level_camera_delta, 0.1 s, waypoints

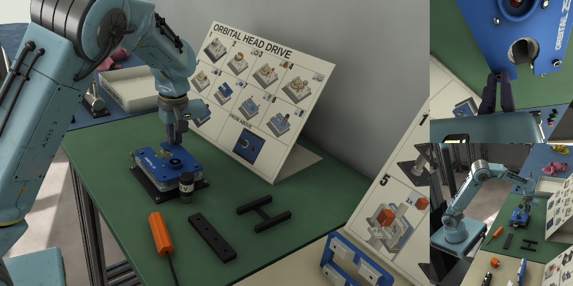R -73 474 788, 0 100 0, -87 1 -49, 8. Base. Camera 542, 3 52 85, 100 -5 0

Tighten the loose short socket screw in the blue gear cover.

R499500503500603499492 B500500500
